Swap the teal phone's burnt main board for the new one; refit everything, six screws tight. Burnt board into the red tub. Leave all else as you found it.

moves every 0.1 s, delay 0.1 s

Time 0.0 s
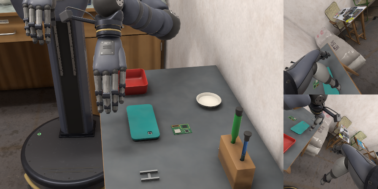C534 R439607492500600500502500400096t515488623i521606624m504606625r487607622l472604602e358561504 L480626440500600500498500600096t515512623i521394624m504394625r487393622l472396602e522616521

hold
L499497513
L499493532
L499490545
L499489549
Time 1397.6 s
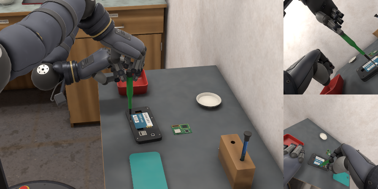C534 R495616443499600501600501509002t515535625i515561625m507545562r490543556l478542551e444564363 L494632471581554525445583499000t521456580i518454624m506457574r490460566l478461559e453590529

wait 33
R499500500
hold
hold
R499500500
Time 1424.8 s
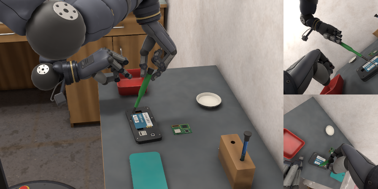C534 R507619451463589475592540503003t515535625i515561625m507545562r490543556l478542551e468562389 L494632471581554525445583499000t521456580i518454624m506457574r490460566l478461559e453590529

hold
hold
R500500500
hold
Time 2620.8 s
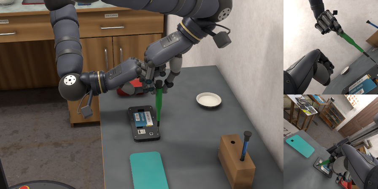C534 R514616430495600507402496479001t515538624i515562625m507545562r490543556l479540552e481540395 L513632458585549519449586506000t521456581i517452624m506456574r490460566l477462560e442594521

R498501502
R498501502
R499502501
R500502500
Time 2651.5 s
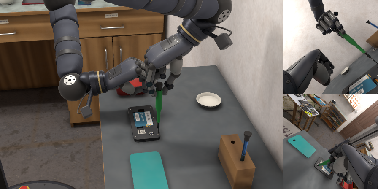C534 R514618429494600505403496476001t514538624i515562625m507545562r490543556l479540552e481540397 L513632458585549519449586506000t521456581i517452624m506456574r490460566l477462560e442594521

R500503500500514500500
R500503499500522500500
R500503498500528500500
R499503498500531500500
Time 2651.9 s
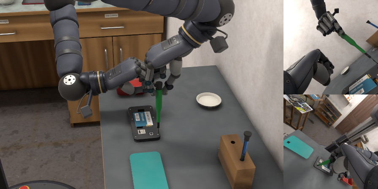C534 R514618430495600506400496494001t513538624i515562625m507545562r490543556l479540552e481540395 L513632458585549519449586506000t521456581i517452624m506456574r490460566l477462560e442594521

R499503498500532500500e489503475
R499503498500533500500
R500503498501532500500
R500503498501526500500
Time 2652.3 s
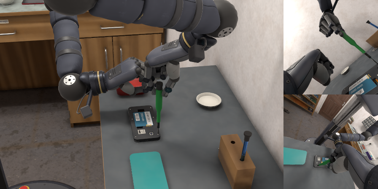C534 R514618429499600507411496545001t513538624i515562625m507545562r490543556l479540552e474542382 L513632458585549519449586506000t521456581i517452624m506456574r490460566l477462560e442594521

R499503498500518500500
R499503499500510500500
hold
hold
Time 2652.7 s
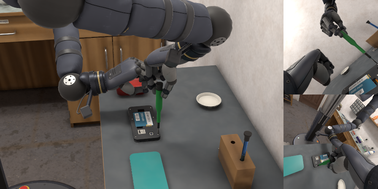C534 R513618429501600508423496563001t513538624i515562625m507545562r490543556l479540552e471543377 L513632458585549519449586506000t521456581i517452624m506456574r490460566l477462560e442594521

R500503500500507500500e498497495
R500503500500514500500
R499503498500522500500
R498503498500529500500
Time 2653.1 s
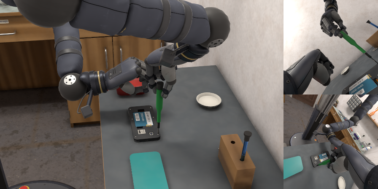C534 R514618429502600508429496571001t513538624i515562625m507545562r490543556l479540552e470542375 L513632458585549519449586506000t521456581i517452624m506456574r490460566l477462560e442594521

R498503498500532500500
R498503498500532500500e479496474
R499503499500532500500
R499503499500531500500
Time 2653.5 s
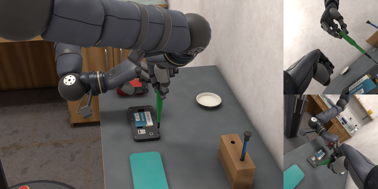C534 R513618428505600506466496594001t513538624i515562625m507545562r490543556l479540552e462541364 L513632458585549519449586506000t521456581i517452624m506456574r490460566l477462560e442594521

R498503499501526500500
R498503499501519500500
R499503500500510501500
hold
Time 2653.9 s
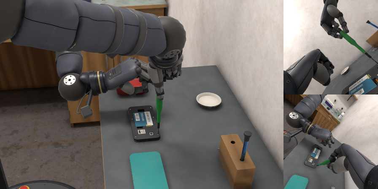C534 R513618428507600504505495600001t513538624i515562625m507545562r490543556l479540552e455539357 L513632458585549519449586506000t521456581i517452624m506456574r490460566l477462560e442594521

R500503500500501500500
hold
hold
R499501498
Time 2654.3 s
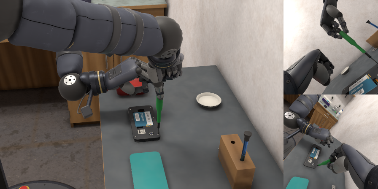C534 R513618429507600504506495600001t513538624i515562625m507545562r490543556l479540552e455539357 L513632458585549519449586506000t521456581i517452624m506456574r490460566l477462560e442594521

R500499499
R500497500
R500496500500498500500
R500497500500489500500
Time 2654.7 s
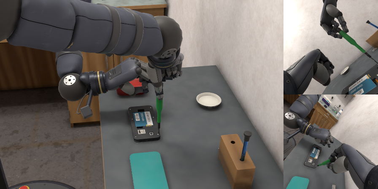C534 R513617428507600504506495600001t514538624i515562625m507545562r490543556l479540552e455539357 L513632458585549519449586506000t521456581i517452624m506456574r490460566l477462560e442594521

R500499500500478501500e512503512
R501500500500465501500
R503500501500455500500
R503500502500451500500e533503540
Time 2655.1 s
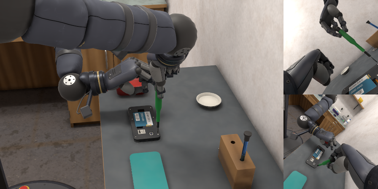C534 R513617428505600506476495597001t514538624i515562625m507545562r490543556l479540552e460540362 L513632458585549519449586506000t521456581i517452624m506456574r490460566l477462560e442594521

R502500502500450500500
R502499502499449500500
R501500502499449500500e526498547
R501499502499449500500
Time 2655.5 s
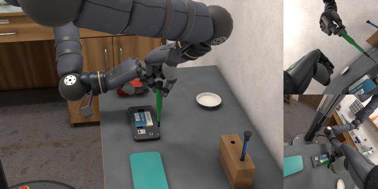C534 R514617429500600509417495555001t514538624i515562625m507545562r490543556l479540552e473542379 L513632458585549519449586506000t521456581i517452624m506456574r490460566l477462560e442594521

R501499501499451500500e518493539
R501500501499460500500
R500500501499471500500
R499501501499484500500
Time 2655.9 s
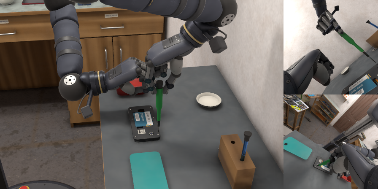C534 R514616429494600507401495490001t514538624i515562625m507545562r490543556l479540552e481540395 L513632458585549519449586506000t521456581i517452624m506456574r490460566l477462560e442594521

R500501500
hold
R500501500
hold
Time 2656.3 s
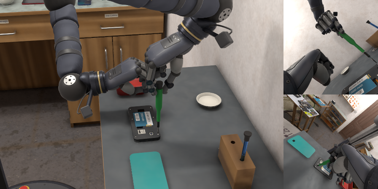C534 R514617429494600505403495476001t514538624i515562625m507545562r490543556l479540552e482540397 L513632458585549519449586506000t521456581i517452624m506456574r490460566l477462560e442594521

hold
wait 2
R500501500
hold
hold
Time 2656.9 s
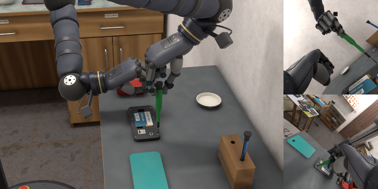C534 R514617429494600505403495476001t514538624i515562625m507545562r490543556l479540552e482540398 L513632458585549519449586506000t521456581i517452624m506456574r490460566l477462560e442594521

hold
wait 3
R500501501
hold
hold
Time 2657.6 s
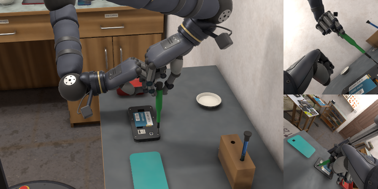C534 R514618430494600505403495476001t514538624i515562625m507545562r490543556l479540552e482540398 L513632458585549519449586506000t521456581i517452624m506456574r490460566l477462560e442594521

R500501500
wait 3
R500502500
hold
R500503500
R500503499500506500500
R500502499500514500500
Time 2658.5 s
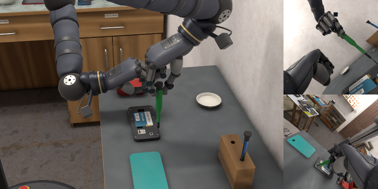C534 R514618430494600505403495476001t514538624i515562625m507545562r490543556l479540552e482540398 L513632458585549519449586506000t521456581i517452624m506456574r490460566l477462560e442594521

R500503498500522500500
R500503498500528500500e494501483
R499502497500531500500
R499502497500532500500
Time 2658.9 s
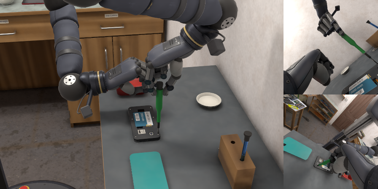C534 R514618430495600506400495505001t513538624i515562625m507545562r490543556l479540552e480541393 L513632458585549519449586506000t521456581i517452624m506456574r490460566l477462560e442594521

R499503498500532500500
R499503498500531500500
R499502498500526500500
R499502499501519500500e490500482
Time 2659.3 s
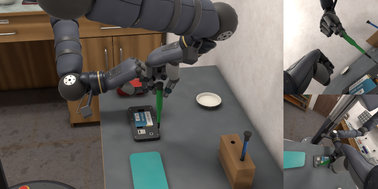C534 R514618429499600507413495549001t513538624i515562625m507545562r490543556l479540552e475542382 L513632458585549519449586506000t521456581i517452624m506456574r490460566l477462560e442594521

R499503500501510500500
R500502500500504500500
hold
hold
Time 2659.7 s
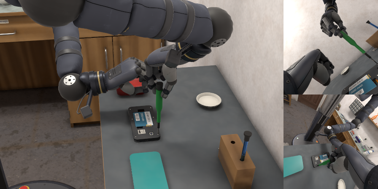C534 R514618429500600508423495564001t513538624i515562625m507545562r490543556l479540552e472542378 L513632458585549519449586506000t521456581i517452624m506456574r490460566l477462560e442594521

R499503499500506500500
R499503498500514500500
R498502498500522500500
R498502498500528500500
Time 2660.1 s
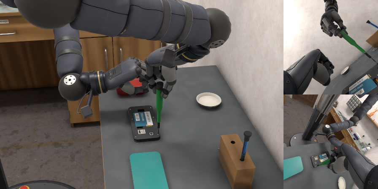C534 R514618429501600508433495574001t513538624i515562625m507545562r490543556l479540552e468543373 L513632458585549519449586506000t521456581i517452624m506456574r490460566l477462560e442594521

R498503499500532500500e480498473
R498503499500532500500
R498502499500532500500
R498502499500531500500
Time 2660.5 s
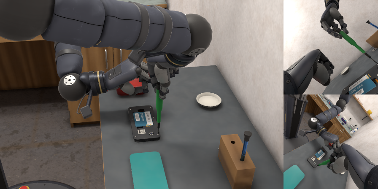C534 R513618428504600507466495594001t513538624i515562625m507545562r490543556l479540552e462542364 L513632458585549519449586506000t521456581i517452624m506456574r490460566l477462560e442594521

R498503499500526500500
R498502500500519500500e490494489
R499502500500510500500
hold
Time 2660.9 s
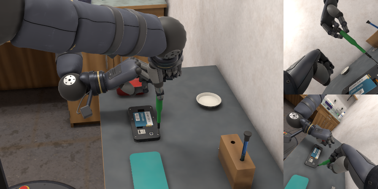C534 R513618428507600504503495600001t513538624i515562625m507545562r490543556l479540552e455540357 L513632458585549519449586506000t521456581i517452624m506456574r490460566l477462560e442594521

hold
hold
R499501499
R499499499
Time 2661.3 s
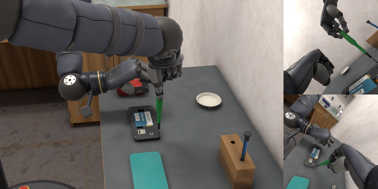C534 R513618428507600504506495600001t513538624i515562625m507545562r490543556l479540552e455539357 L513632458585549519449586506000t521456581i517452624m506456574r490460566l477462560e442594521

R500497500
R500495500500499500500
R500496501500490500500
R500499501500478500500
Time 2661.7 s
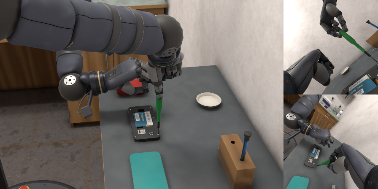C534 R513616428506600505500495600001t514538624i515562625m507545562r490543556l479540552e455539357 L513632458585549519449586506000t521456581i517452624m506456574r490460566l477462560e442594521

R502501501500465500500e522506523
R503501500500455500500
R503499501500450500500
R502499502500449500500e533500544
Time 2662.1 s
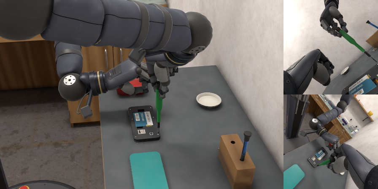C534 R513617428503600508443495582001t514538624i515562625m507545562r490543556l479540552e466542369 L513632458585549519449586506000t521456581i517452624m506456574r490460566l477462560e442594521

R502499502499449500500
R501499502499450500500
R501500502499450500500e522496544
R501500502499451500500
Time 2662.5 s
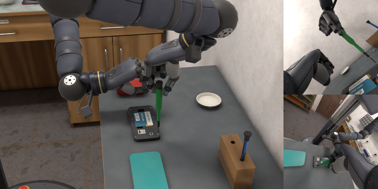C534 R514617429497600509402495521001t514538624i515562625m507545562r490543556l479540552e478541388 L513632458585549519449586506000t521456581i517452624m506456574r490460566l477462560e442594521

R501500502499459500500
R500500501499470500500
R500500500499484500500
R500501500
